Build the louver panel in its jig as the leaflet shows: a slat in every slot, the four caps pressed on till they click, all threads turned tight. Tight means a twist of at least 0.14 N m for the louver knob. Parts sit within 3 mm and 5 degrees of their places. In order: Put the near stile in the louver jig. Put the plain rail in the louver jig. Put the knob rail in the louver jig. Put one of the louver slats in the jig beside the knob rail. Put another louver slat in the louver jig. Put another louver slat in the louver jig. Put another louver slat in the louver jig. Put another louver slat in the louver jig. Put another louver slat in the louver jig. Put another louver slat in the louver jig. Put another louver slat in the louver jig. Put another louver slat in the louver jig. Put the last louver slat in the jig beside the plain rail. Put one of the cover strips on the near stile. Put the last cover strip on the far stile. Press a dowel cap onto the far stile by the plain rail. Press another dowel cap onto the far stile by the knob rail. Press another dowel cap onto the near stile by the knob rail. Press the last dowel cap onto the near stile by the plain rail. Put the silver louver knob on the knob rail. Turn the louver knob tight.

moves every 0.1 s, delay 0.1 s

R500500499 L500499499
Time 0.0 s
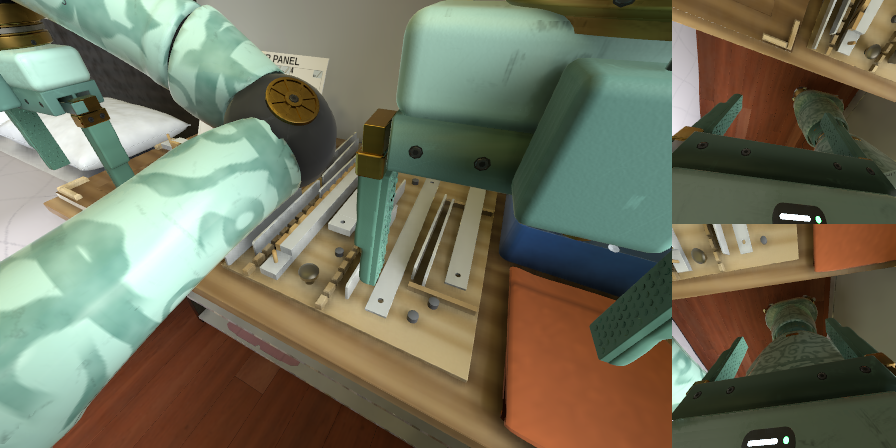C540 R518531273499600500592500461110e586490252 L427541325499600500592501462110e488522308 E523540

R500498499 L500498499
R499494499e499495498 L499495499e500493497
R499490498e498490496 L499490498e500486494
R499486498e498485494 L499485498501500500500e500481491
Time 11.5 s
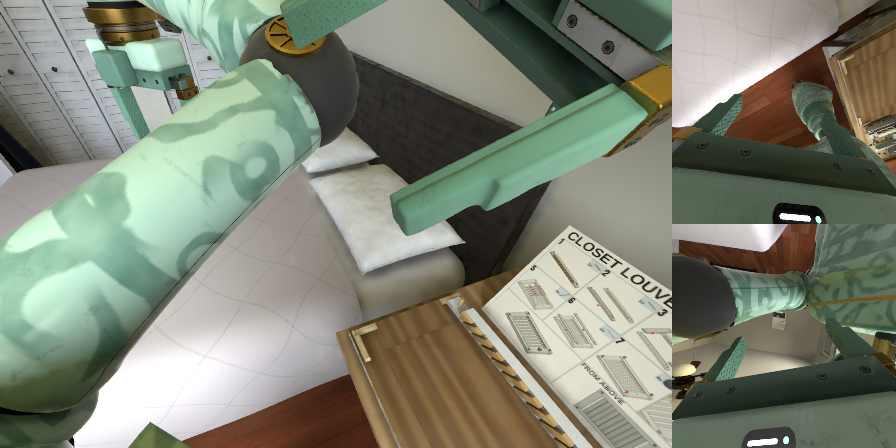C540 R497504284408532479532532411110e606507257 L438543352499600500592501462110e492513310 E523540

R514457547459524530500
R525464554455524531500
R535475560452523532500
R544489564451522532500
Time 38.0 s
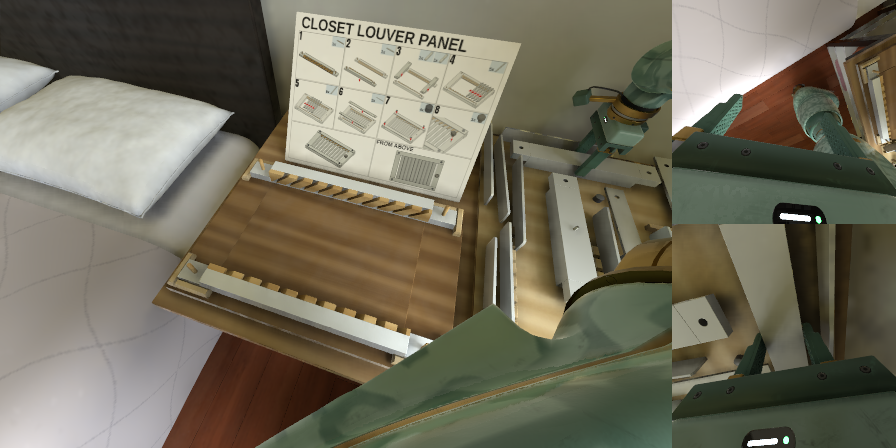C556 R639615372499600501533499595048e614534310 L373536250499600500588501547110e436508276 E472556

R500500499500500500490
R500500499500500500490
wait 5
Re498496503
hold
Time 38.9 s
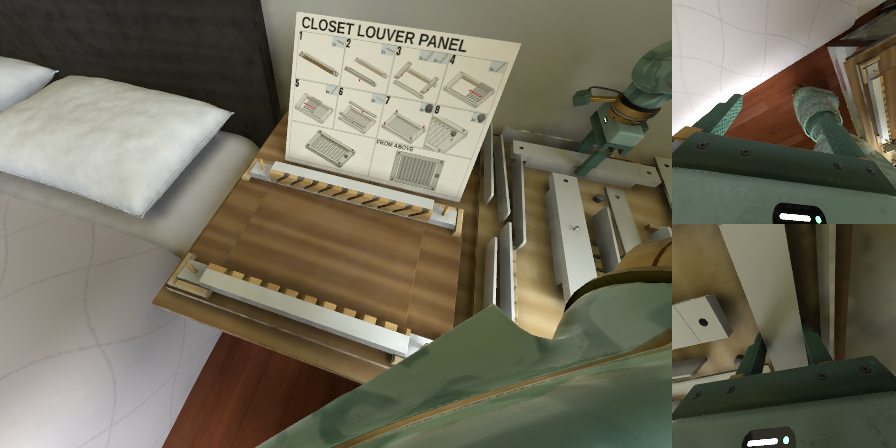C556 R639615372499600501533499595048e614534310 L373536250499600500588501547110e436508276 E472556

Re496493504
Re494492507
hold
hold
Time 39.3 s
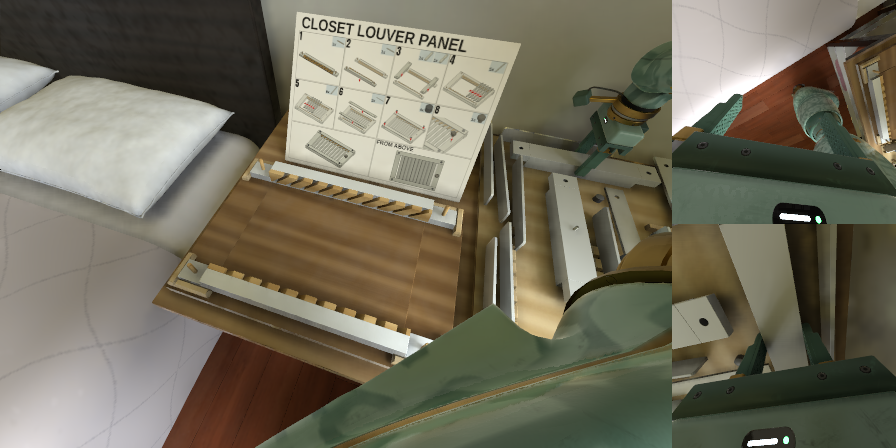C556 R639615372499600501532499595048e612531312 L373536250499600500588501547110e436508276 E472556

hold
Re497497504
hold
Re496496504
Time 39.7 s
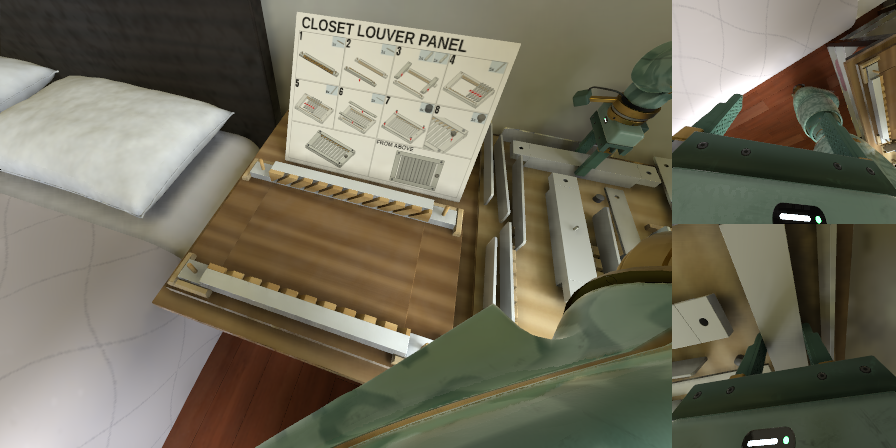C556 R639615372498600501532499595048e611530313 L373536250499600500588501547110e436508276 E472556

hold
hold
hold
R501494499
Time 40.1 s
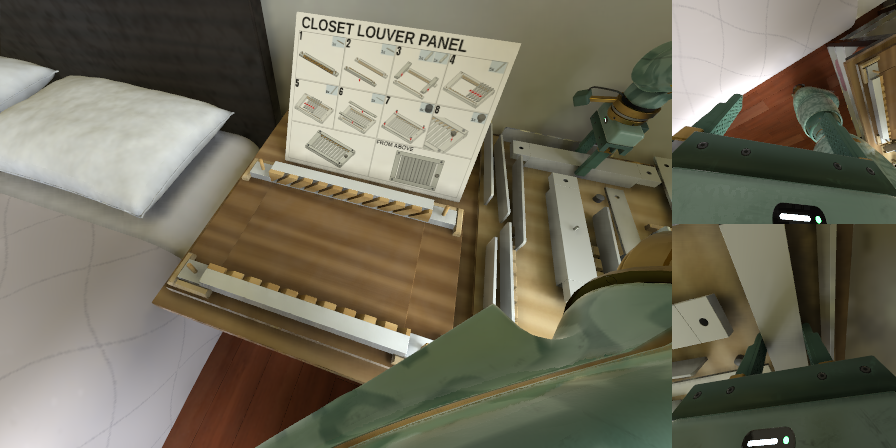C556 R639615372498600501533499595048e610529313 L373536250499600500588501547110e436508276 E472556

R501487499
R500478500
R499472500e509492489
R500469500e511495485
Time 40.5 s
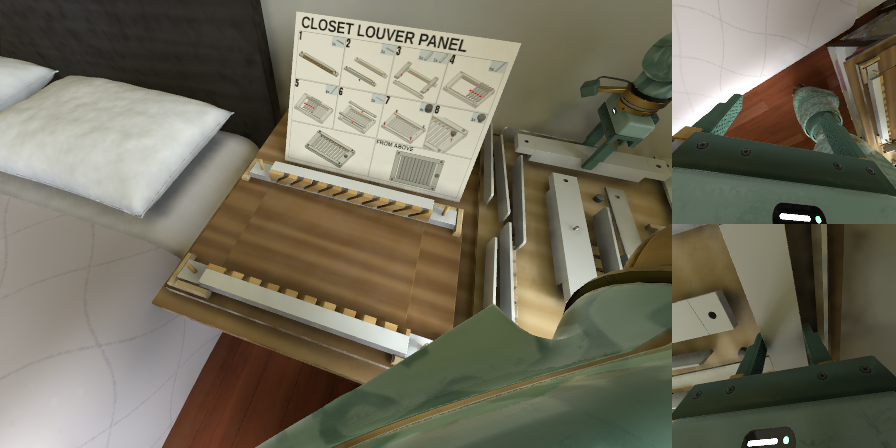C556 R639609372499600501533499595048e612526311 L373536250499600500588501547110e436508276 E472556

R500469500e509495487
R500475499
R499482499
R500490500
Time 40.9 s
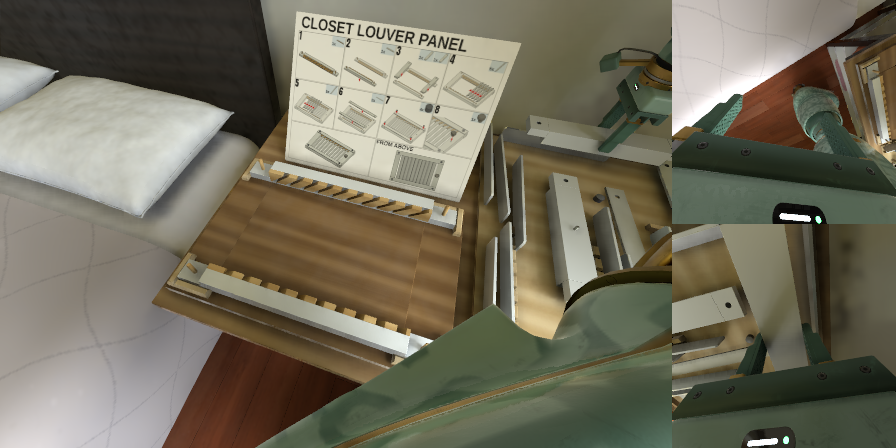C556 R639598372499600501532499595048e616524306 L373536250499600500588501547110e436508276 E472556

R500496500
hold
hold
L500499499
R500494499e504503496 L500495499e501494498
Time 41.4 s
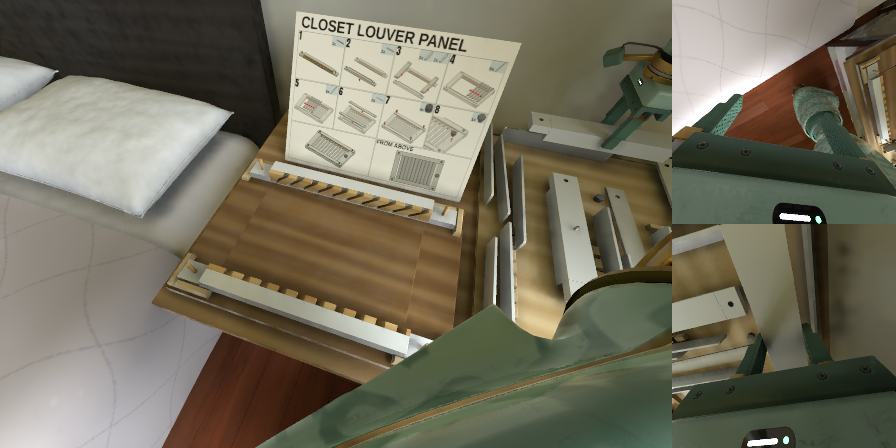C556 R639596372499600501532500595048e615522306 L373536250499600500588501547110e436508276 E472556

R500487499e506502493 L501488498e503486496
R501479499501500500500e505494494 L501480497e503479494
R501474499e503486496 L500475498e504474492
R500472499e500479498 L499473499501500500500e504472491
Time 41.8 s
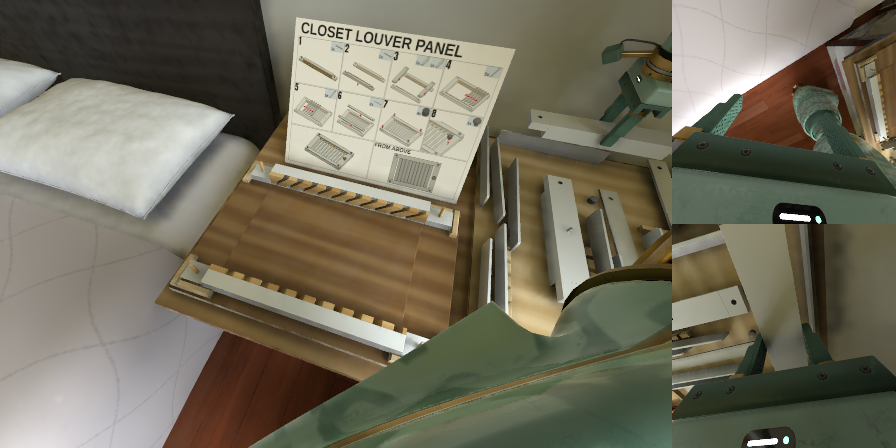C556 R638595374498600501532499595048e616526306 L373535251499600500588501547110e436506276 E472556

R499477499e499478500 L500478499e504476493
R499479500e497478501 L500480499e503479494
R500481500e497479502 L500482500e503480495
R500480500e497478502 L500481500e503479494
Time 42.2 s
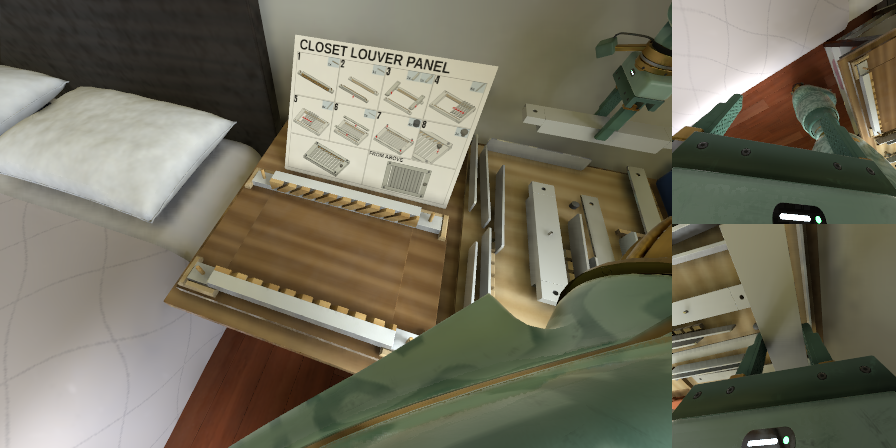C556 R637594377499600501532499595048e614526309 L371533254499600500588500547110e435504276 E472556

R499480499e497478502 L499481500e503480495
R499481499e497481501 L499482499e503481496
R499480500e497481502 L499481500e502480495
R500482500e497483502 L500483500e502482496
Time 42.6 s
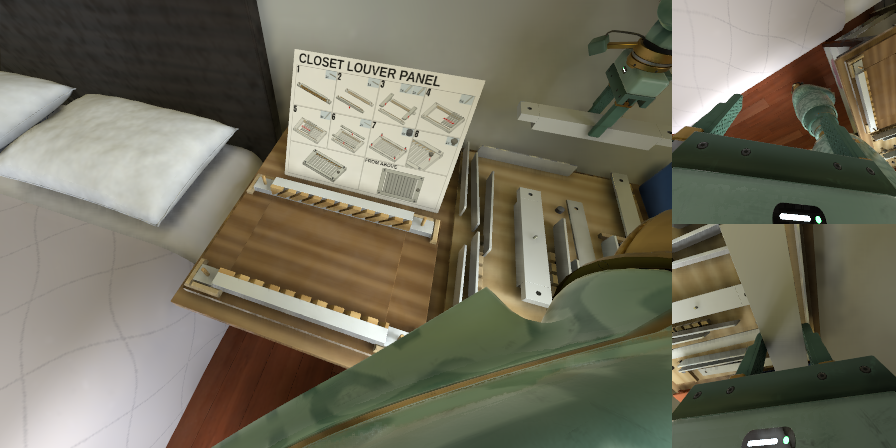C556 R635595380498600501532499595048e611526313 L369534258499600500588500547110e435504276 E472556

R500487500e496485503 L499488500499500500500e502486498
Le501492499
L500500500
hold
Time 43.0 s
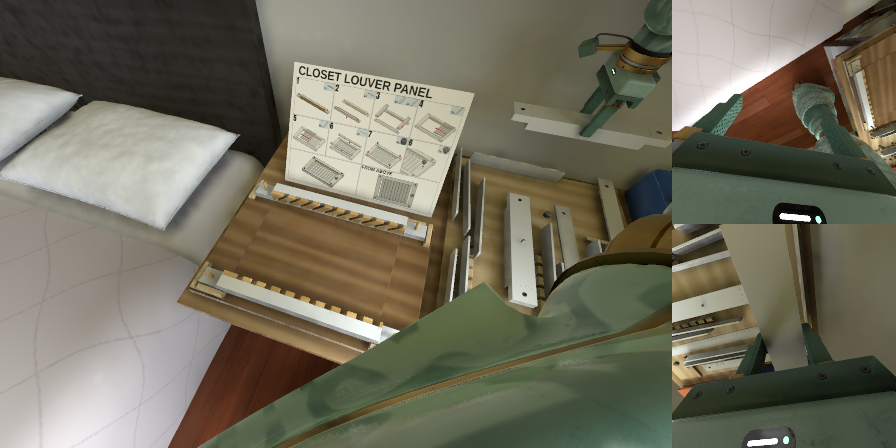C556 R633597383499600502532499595048e609527316 L368536260499600500588501547110e434505277 E472556

hold
hold
B501501500
R500499499499500500500 B504505498
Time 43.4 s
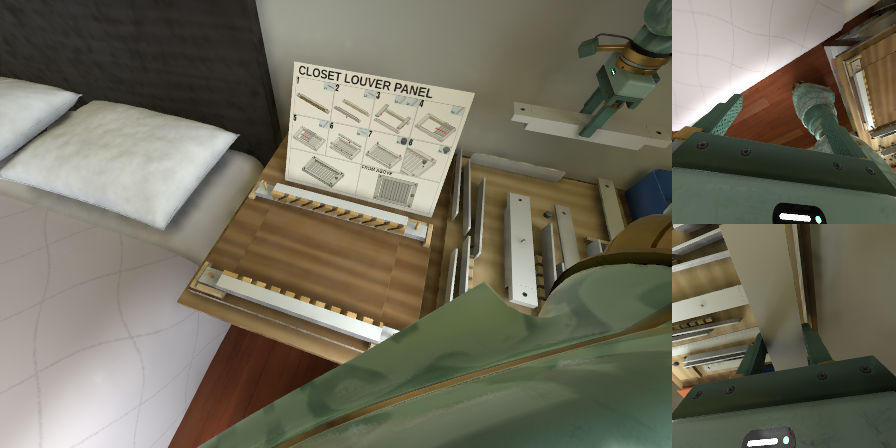C556 R634597382499600501532499595048e609527315 L368536260499600500588501547110e435505277 E472556

B510513494
B515520490
B516521489
R499497500 B513517492
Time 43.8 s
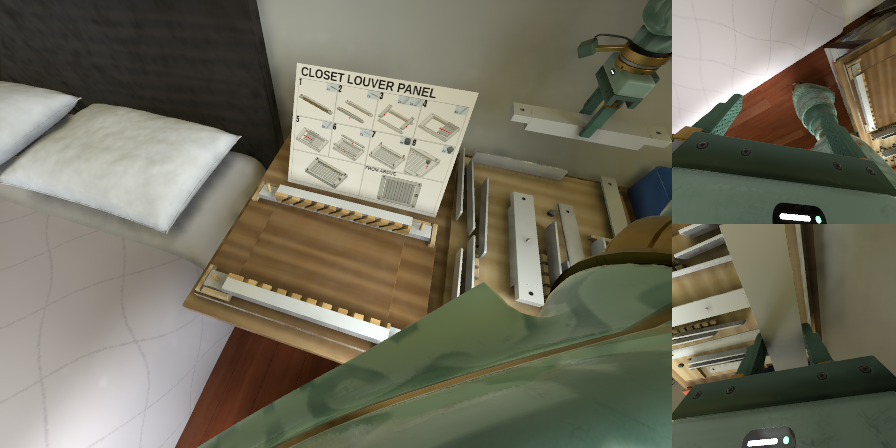C556 R633597382498600501532500595048e608527316 L368536260499600500588501547110e434505277 E472556

B508510495
hold
hold
hold
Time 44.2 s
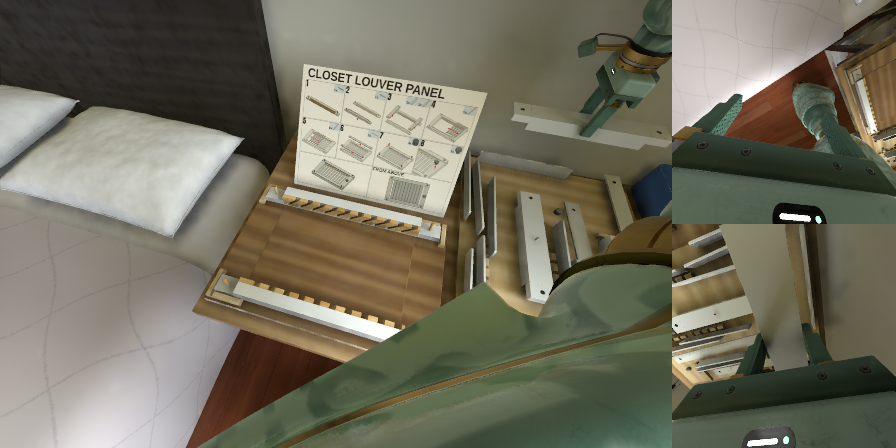C556 R634597382499600501532500595048e608527316 L368536260499600499588501547110e435505277 E472556

hold
hold
hold
hold
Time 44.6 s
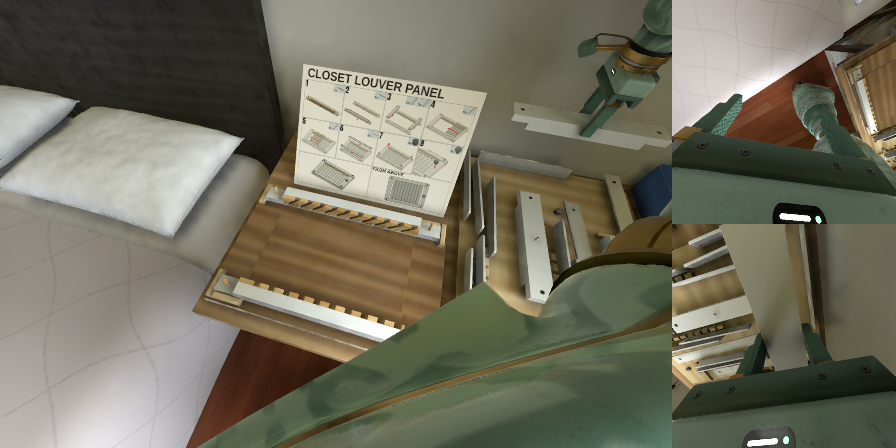C556 R634597383499600501532500595048e608527316 L368536260499600500588501547110e435505277 E472556

hold
hold
hold
R500499498
R501501495
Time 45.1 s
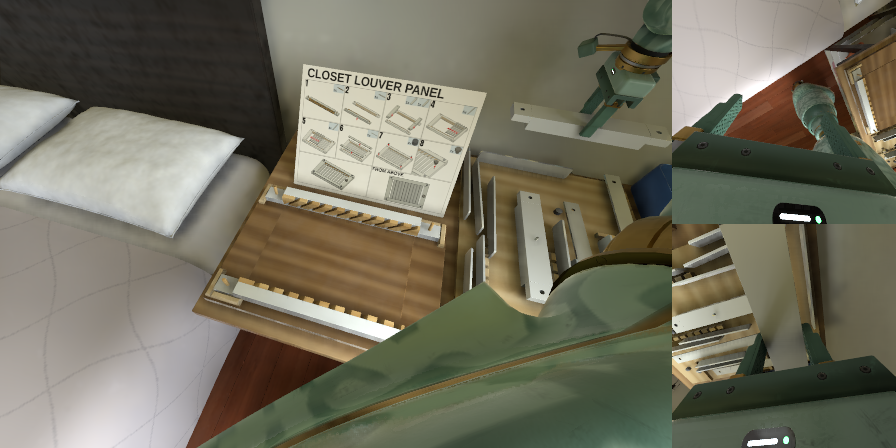C556 R634597382499600501532500595048e608527316 L368536260499600500588501547110e435505277 E472556

R501503492
R501504490
R501505487
R501508483
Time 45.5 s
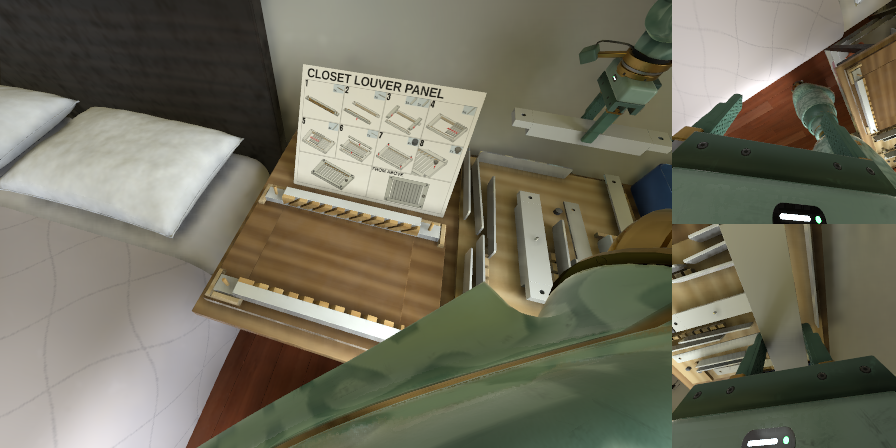C556 R634599379499600500532500595048e612528312 L368536260499600500588501547110e435505277 E472556

R499510481500499501500
R497513479e517542471
R496516475500498500500e513542469
R495520468500497499500e512538464
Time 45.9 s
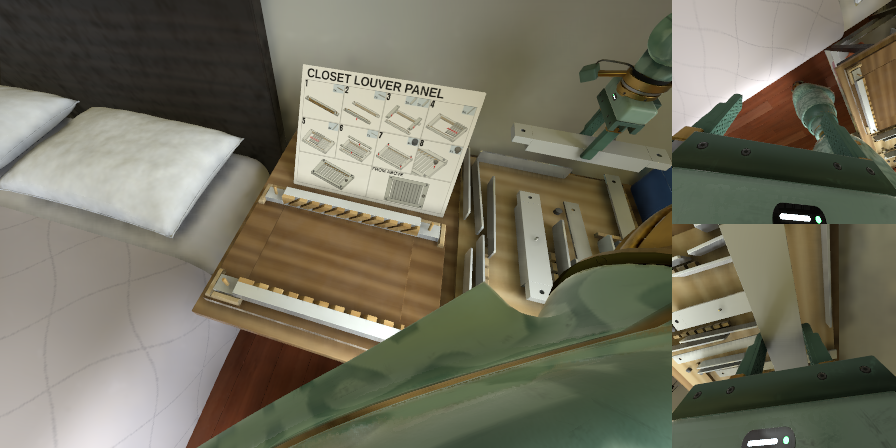C556 R633604371498600500531500595048e620541301 L368536260499600500588501547110e434505277 E472556

R490523466500495500500e508536463
R488521472500496501500e501536471
R488514483e493537484
R489508492500501500500e488534494
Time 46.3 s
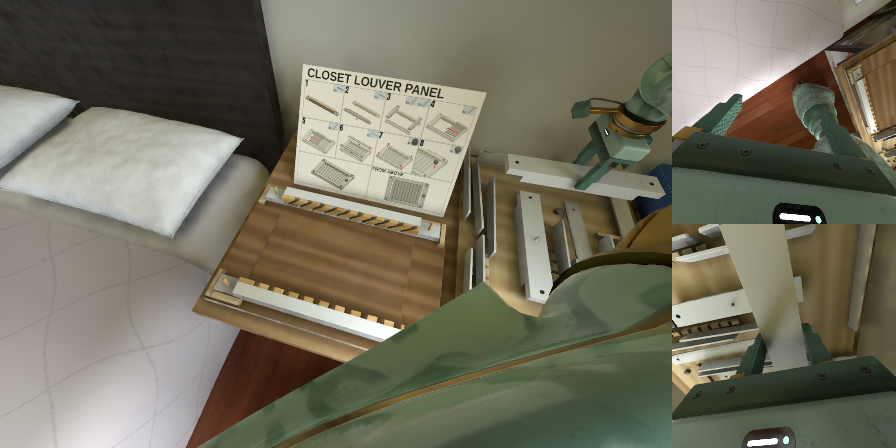C556 R629614358499600501526499597048e623558287 L368536260499600500588501547110e434505277 E472556

R492505496500502500500e488528499
R495502498500503500500e490520501
R497500498e493513501
R498499499500501500500e496506501
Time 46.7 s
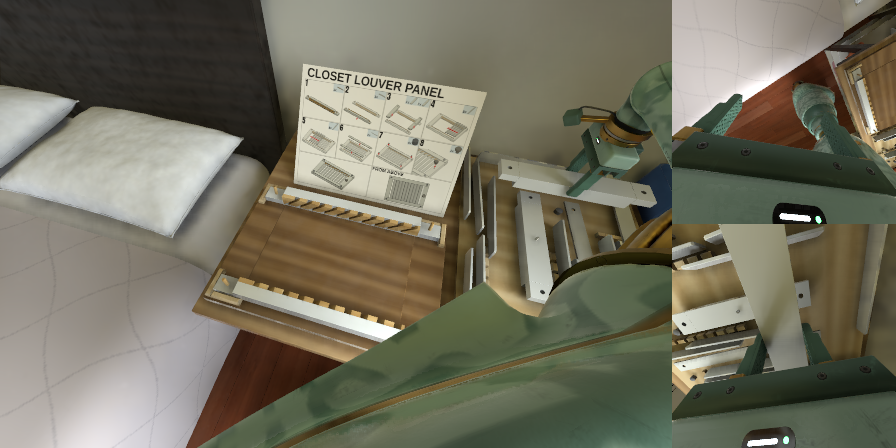C556 R627615357499600501529499596048e618570285 L368536260499600500588501547110e435505277 E472556

hold
hold
hold
R492499497
R482500493
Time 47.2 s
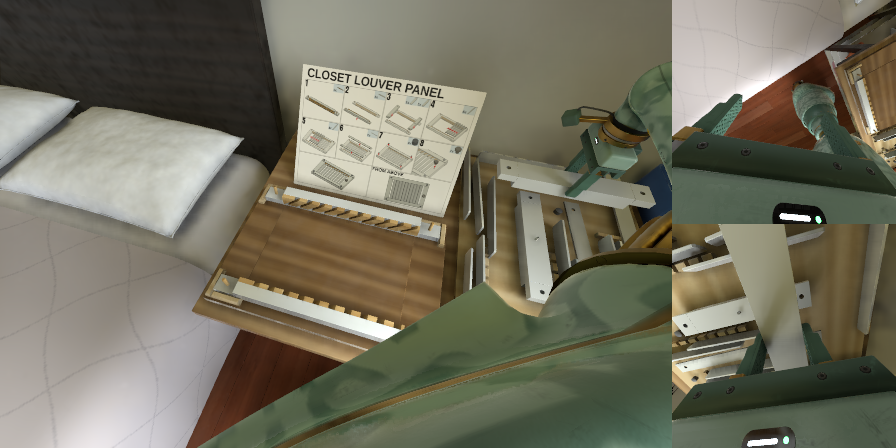C556 R626616357499600501529499596048e617572285 L368536260499600500588501547110e435505277 E472556

R469501488
R458502485
R451502485500501501500
R448502487500503501500e501501494
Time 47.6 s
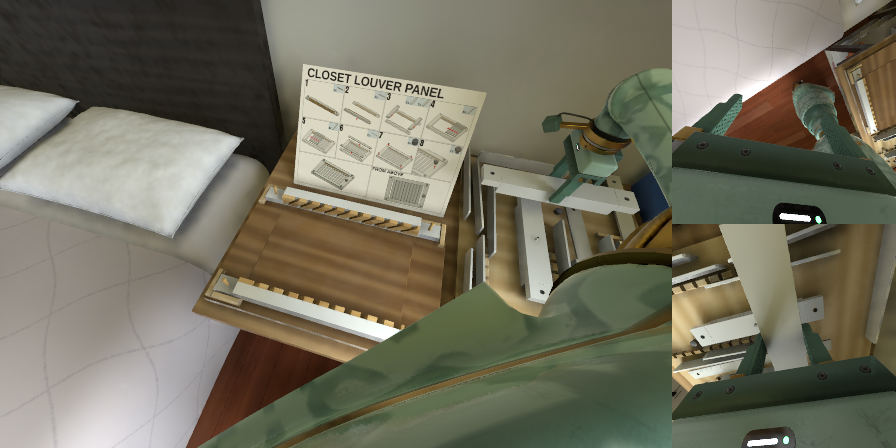C556 R614616352499600502529499596048e618573280 L368536260499600500588501547110e435505277 E472556

R446503488499507502500e500499501
R446503490499512502500
R448502492500515501500
R449501493500517501500
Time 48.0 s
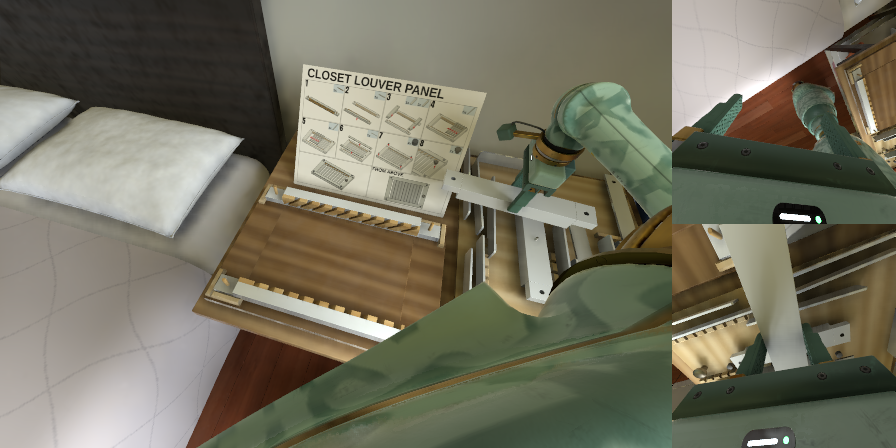C556 R591618347499600501540500592048e618572280 L368536260499600500588501547110e435505277 E472556

R449501493500519501500e498490523
R449501494499519501500e494490529
R447501495499518501500e490490534
R447501495499519500500e483498535
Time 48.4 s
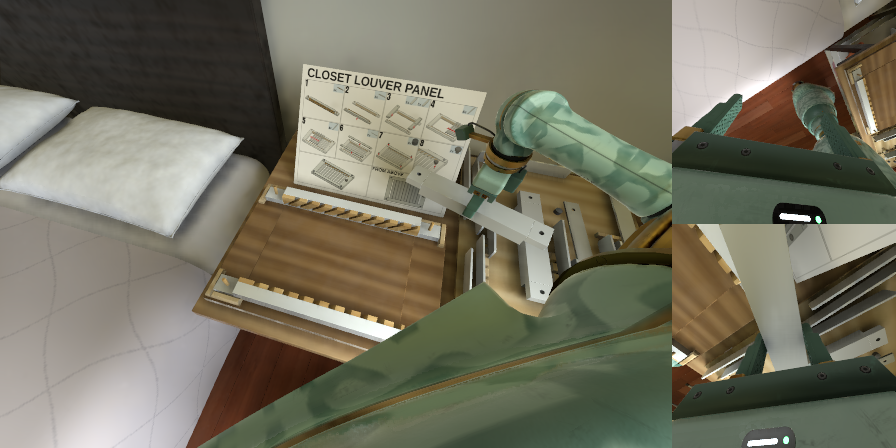C556 R569619344500600500563500578048e617567290 L368536260499600500588501547110e435505277 E472556

R446501495500519501500e474511532
R445501496500518501500e468521528
R445501497500517501500e462524527
R445501498500517501500e459523525
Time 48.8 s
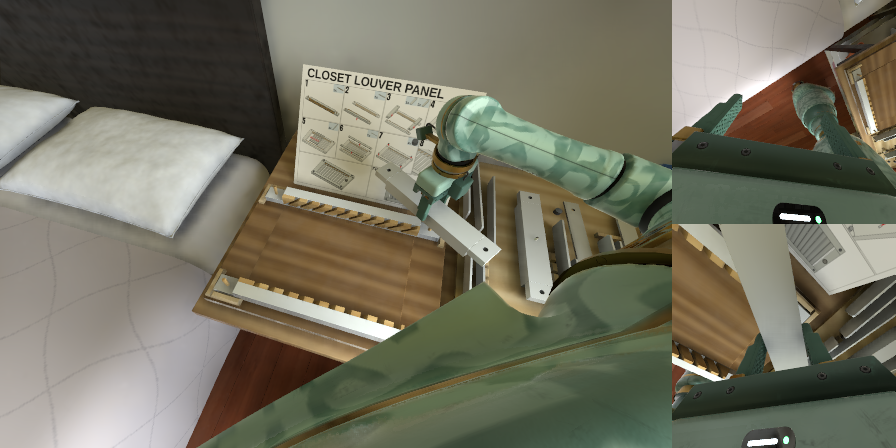C556 R546620342501600499582500557048e607571304 L368536260499600500588501547110e435505277 E472556

R445502498500517501500e456520523
R445502498500516501500e454516521
R445502498500516501500e453513519
R446501499501515500500e452510517
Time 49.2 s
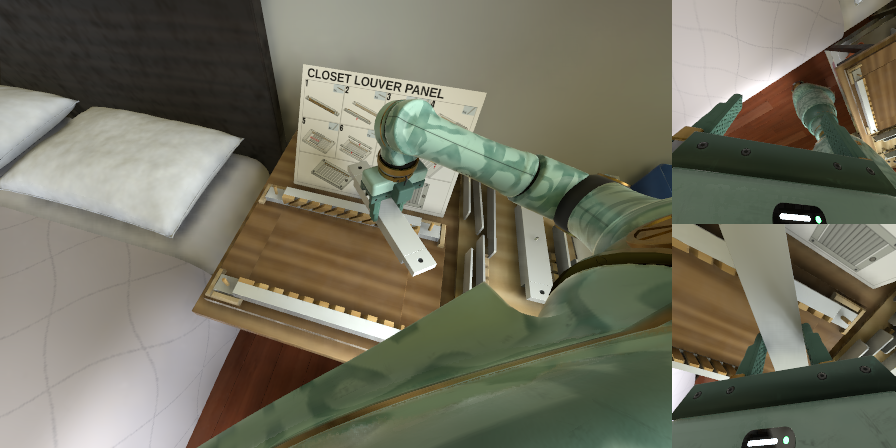C556 R522621342500600498594500535048e588580314 L368536260499600500588501547110e435505277 E472556

R446502499501515500500e451508515
R445502499500515501500e450506511
R445502500500514501500e449505507
R446501500500514501500e449503504
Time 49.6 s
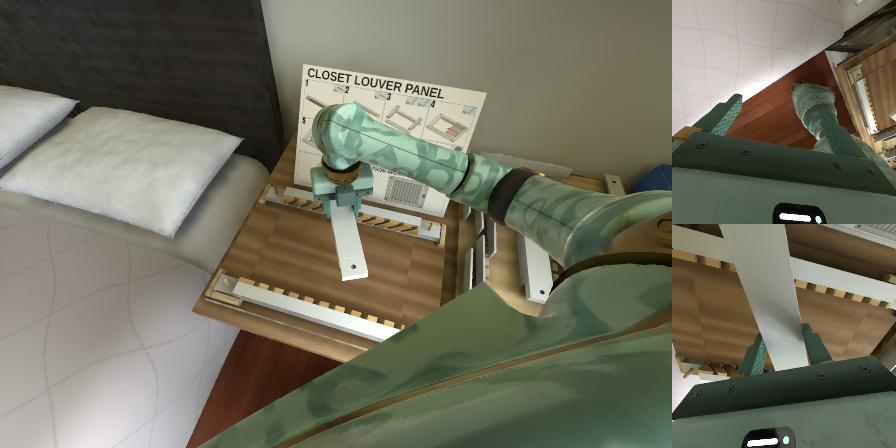C556 R498623341501600498599499512048e566583321 L368536260499600500588501547110e435505277 E472556

R446502500501514501500
R446502500501513501500
R446502500500513501500
R446502500500513501500
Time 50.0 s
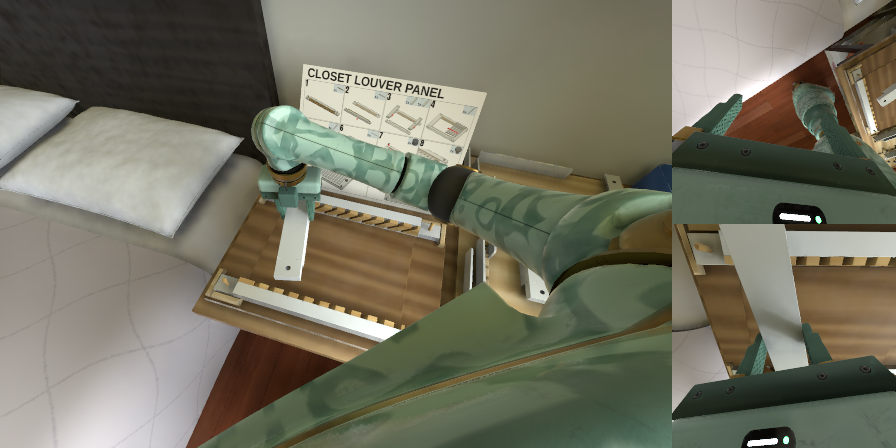C556 R475624341501600498600499492048e543583322 L368536260499600500588501547110e435505277 E472556

R450506501501512501500
R457511501501510501500
R472515500501507501500
R487515500
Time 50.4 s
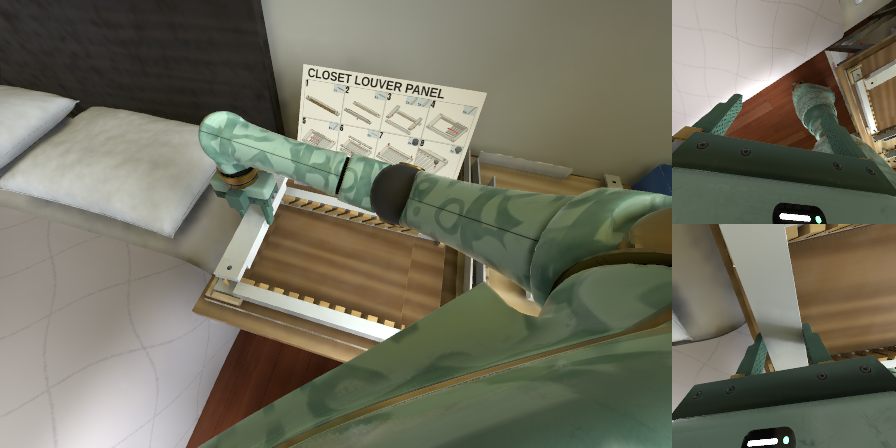C556 R453627342501600498597498474048e521578318 L368536260499600500588501547110e435505277 E472556

R497510500
R501504500500500501500
R501501500
hold
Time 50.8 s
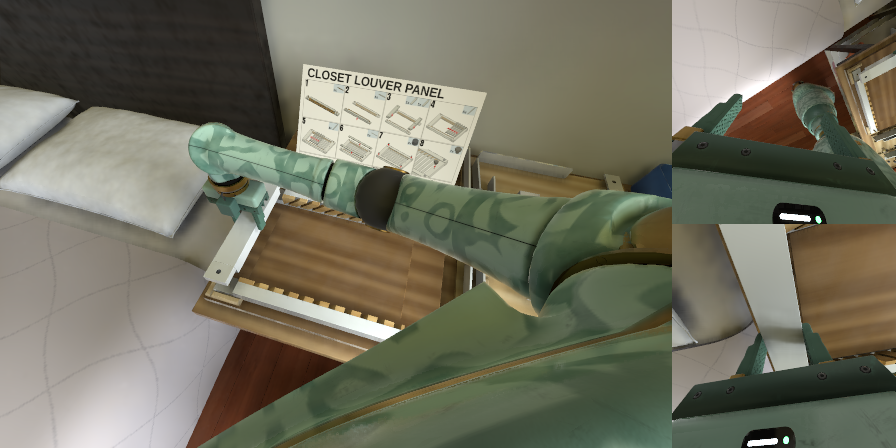C556 R450631342500600499596500471048e518578316 L368536260499600500588501547110e435505277 E472556

hold
R501501498502500500500
R501504497503500500500
R501506497502501500500
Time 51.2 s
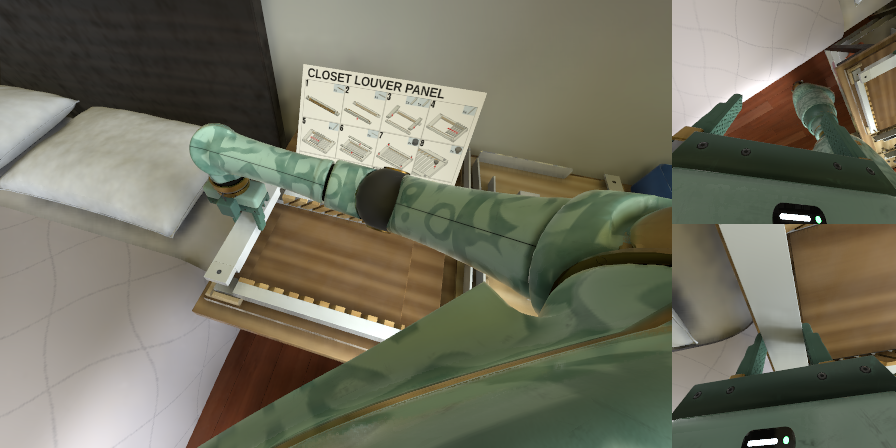C556 R450632342500600500596500471048e518579316 L368536260499600500588501547110e435505277 E472556

R500506499501500500500
R500507500501500500500
R500507500
R500506500
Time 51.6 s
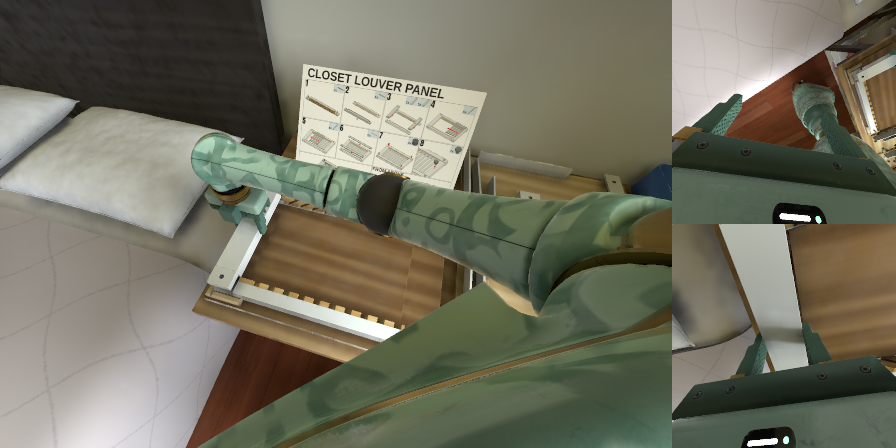C556 R450635341500600502596500471048e518580315 L368536260499600500588501547110e435505277 E472556

R500505500
R500504499
R500503498
R500504498
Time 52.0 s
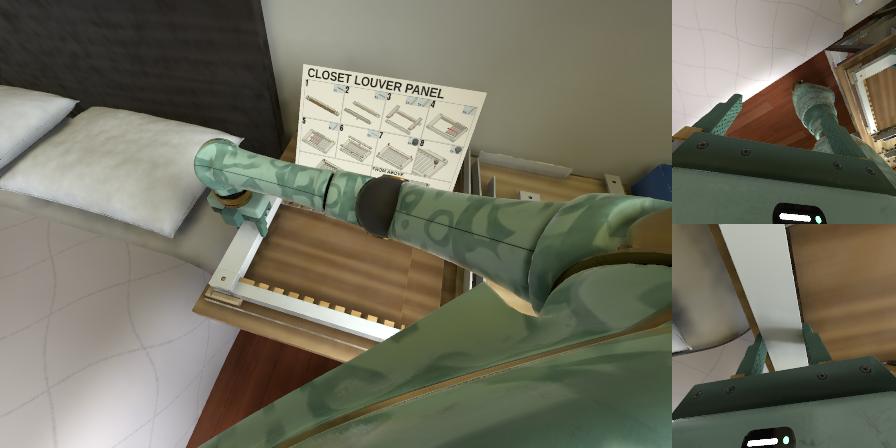C556 R450638341500600502596501471048e518581314 L368536260499600500588501547110e435505277 E472556

R500506499499500500500
R500507500498500500500
R501506501498500501500
R501503500
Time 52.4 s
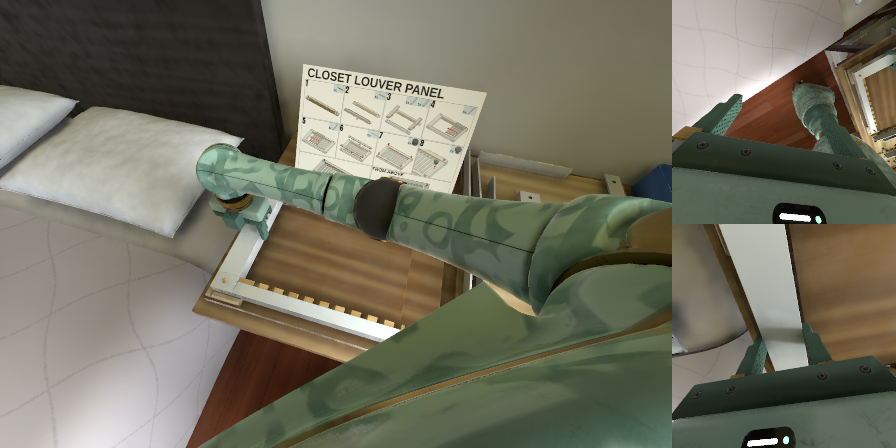C556 R450641341500600501596500471048e517581313 L368536260499600500588501547110e435505277 E472556

R501502500500500500513
hold
hold
hold
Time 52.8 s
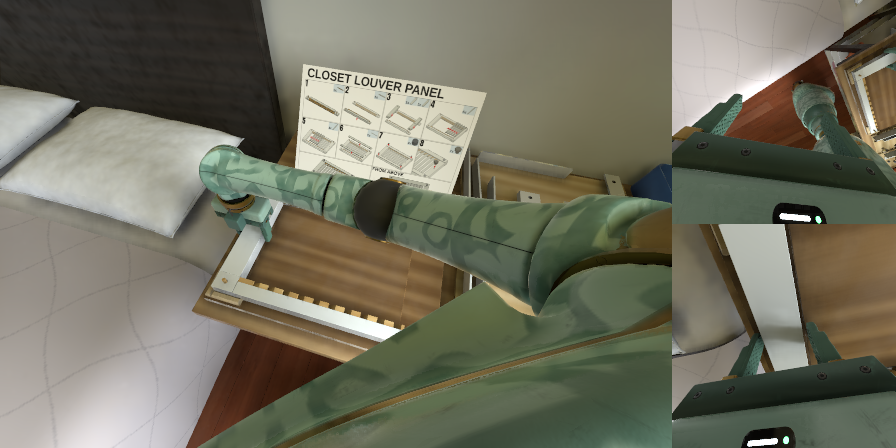C556 R450642341500600500596500471061e517581313 L368536260499600500588501547110e435505277 E472556

hold
hold
R500493500
R500485500
R500477500
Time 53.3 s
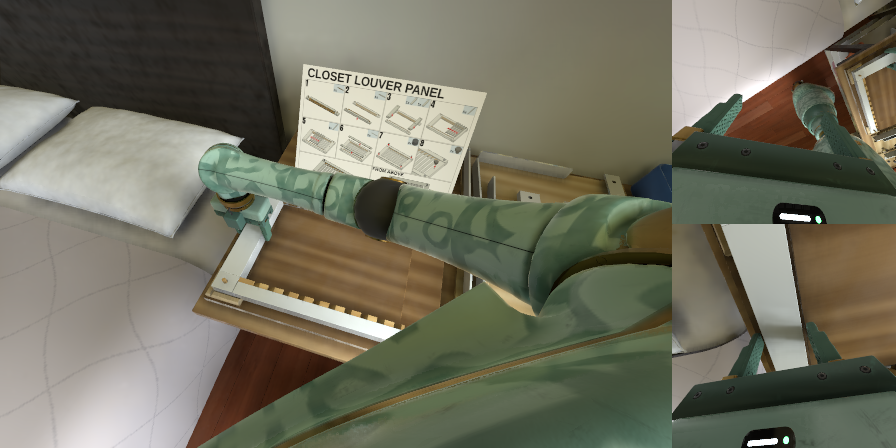C556 R450640341500600500596500471061e517581314 L368536260499600500588501547110e435505277 E472556

R500473499
R500476499
R500483500
R501491500
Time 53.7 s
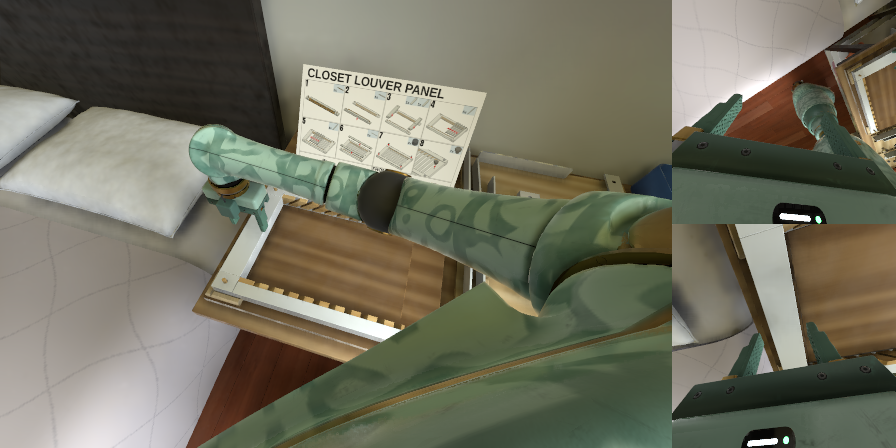C556 R450630341499600500596501471061e518579316 L368536260499600500588501547110e435505277 E472556

hold
hold
hold
B498499498
R500499500 B490495492
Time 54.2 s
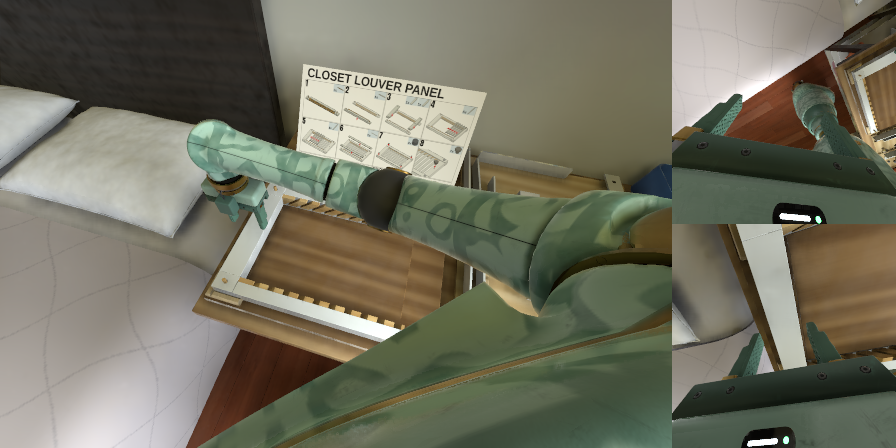C556 R450629341500600500596500471061e519579316 L368536260499600500588501547110e435505277 E472556

B479490485
B468485477
B460480471
B454477466
